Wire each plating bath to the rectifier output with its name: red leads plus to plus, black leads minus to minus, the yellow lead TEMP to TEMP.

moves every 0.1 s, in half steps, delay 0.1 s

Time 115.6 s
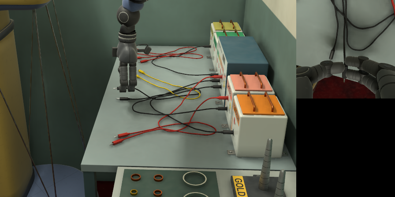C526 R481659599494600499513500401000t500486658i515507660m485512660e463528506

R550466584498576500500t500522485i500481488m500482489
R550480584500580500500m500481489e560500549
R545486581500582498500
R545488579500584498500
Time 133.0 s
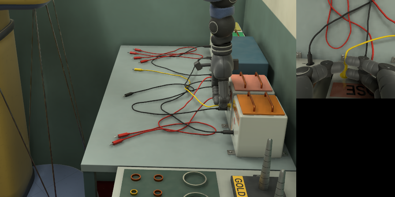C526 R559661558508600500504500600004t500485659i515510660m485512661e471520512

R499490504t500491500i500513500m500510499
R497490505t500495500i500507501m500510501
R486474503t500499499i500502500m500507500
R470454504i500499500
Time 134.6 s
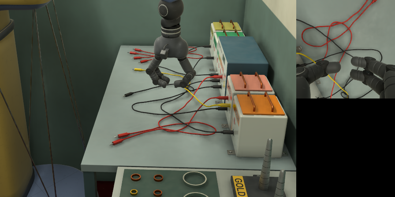C526 R516651575502600508403500523020t500478658i515520660m485520659e450515498

R453502533500412500500e505506503
R453502533500414502500e502518500
R452502531500414502500
R453500533500412500500
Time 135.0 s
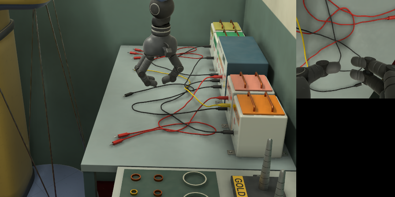C526 R506652581497600507409500459020t500478658i515520660m485520659e451517498

R453500535500412500500
R451502535500414500500e525498516
R453504535500414500500e524494514
R453504535500412500500e530496519
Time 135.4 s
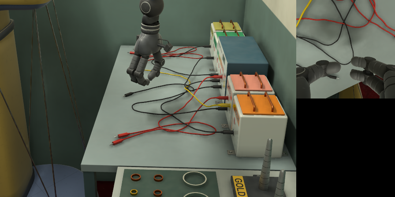C526 R496653588494600504453500412020t500478658i515520660m485520659e457516502

R453504535500412502500
R453504535500414502500
R454506537500414500500e533504523
R452508539500414500500e538506527
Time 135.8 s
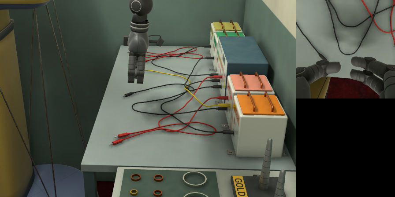C526 R487654595493600499516500401020t500478658i515520660m485520659e465516507

R451518550500416500500e551516537
R452530562500422500500e560528549
R464540563500444500500e550556543
R483544556500472502500e533570533
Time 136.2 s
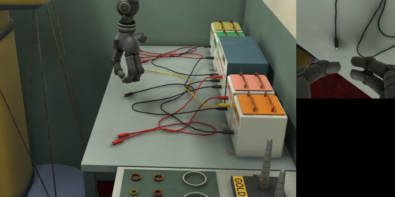C526 R477661607495600495565499424020t500478658i515520660m485520659e477523517

R495532536500490502500e517550516
Re501522504
hold
hold
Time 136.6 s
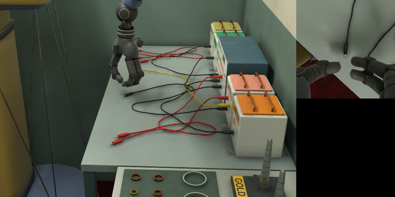C526 R477665611494600495569500427020t500478658i515520660m485520659e481529521

hold
hold
R515516519501502498500
R530538536501504498500
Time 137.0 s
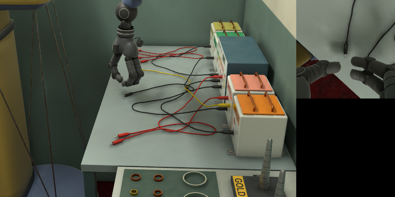C526 R477666611495600495569500427020t500478658i515520660m485520659e480529521

R530550536500504500500
R521552526500504500500e519532524
R510544514
R499532504
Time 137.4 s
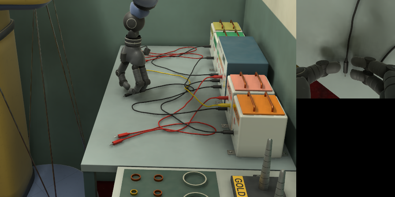C526 R483678618494600496566500425020t500478658i515520660m485520659e487537529

R496516501
hold
hold
Rt500504498i500498500m500497499
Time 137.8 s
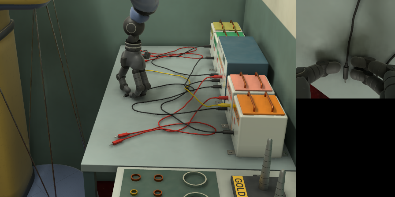C526 R483680618495600496566500425019t500479658i515519658m485520659e487539529

Rt500511494i500492497m500491496
Rt500518490i500486494m500485493
Rt500518490i500484493m500484492
Rt500515492i500487495m500486494
Rt500516491i500489495m500485494
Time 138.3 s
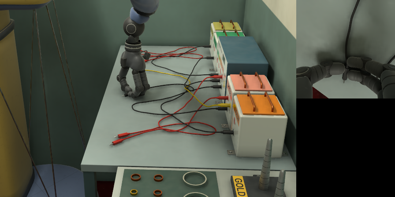C526 R483680618495600496566500425002t500488655i515510655m485514656e487539529

Rt500514492i500491497m500486495
Rt500512493i500492497m500488496
Rt500514492i500490496m500486495
Rt500517490i500487494m500484493
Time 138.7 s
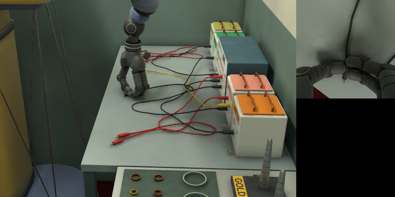C526 R483680618495600496566500425002t500488656i515510657m485514658e487539529

Rt500519487i500486492m500482491
R499494502i500485492
R499464502500504500500t500520487m500481491
R501430504500514500500t500519487i500487492m500482491
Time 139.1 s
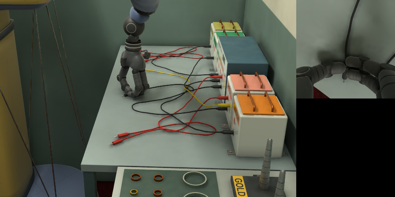C526 R483679618495600496566500425000t500488657i515509658m485513659e486537528

R508408508500536498500t500516490i500489494m500484493
R517408516500560500500t500518488i500487493m500483491e493446487
R527428524500576500500t500520486i500486492m500481490e499458496
R537450530500582500500t500521485i500484491m500480489e503474503
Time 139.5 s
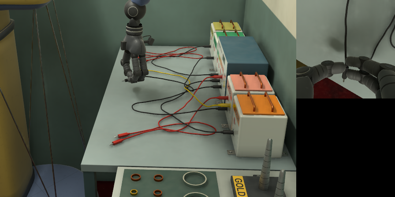C526 R486661620495600498538501408000t500488658i515509659m485513660e486526526

R539468533499584502500
R542478535500586502500t500521484i500484490
R542486537500586500500t500522484
R542488537500584500500e509508512
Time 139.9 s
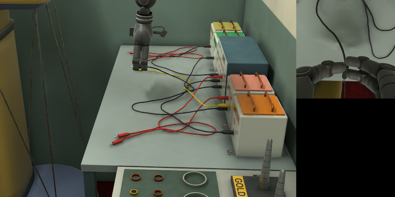C526 R495655627493600502476501403000t500488659i515508659m485513660e488526528

R540490537500584500500e512504515
R542492537500584500500
R543492539502584500500
R542496537501584498500
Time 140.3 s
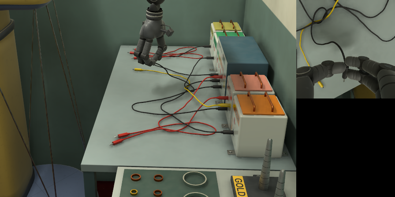C526 R505653634495600506424500435000t500489659i515508659m485513660e491528532

R542496537500584498500e513516517
R542496537500584500500e516512521
R543498539500586500500e516516523
R542500537500586498500e516520523
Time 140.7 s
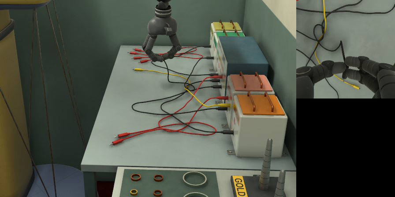C526 R514653642499600508400500493000t500489659i515507659m485513660e495531538

R545498538500584498500e520516528
R542500537500584500500e521518532
R542500537501586498500e519522534
R544504536500586498500e521520536
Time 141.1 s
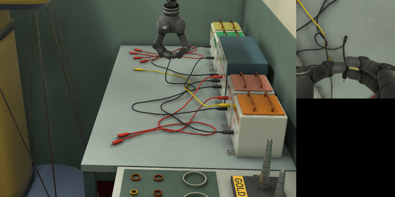C526 R524653650504600507416500554000t500489659i515507659m485513660e500534545

R546504536500584498500e523520542
R548506535500584498500e532488552
R555514538500582498500e533490558
R568522539500576498500e530512562
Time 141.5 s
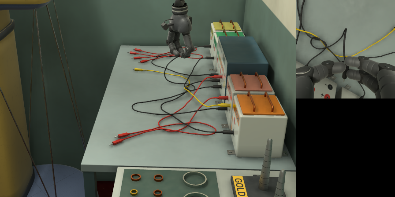C526 R535655657508600503464500593000t500489659i515507658m485513660e507534557

R574544531500558498500e520540553
R577560520500534498500e513546544
R564560507500516498500e508538533
R544544501
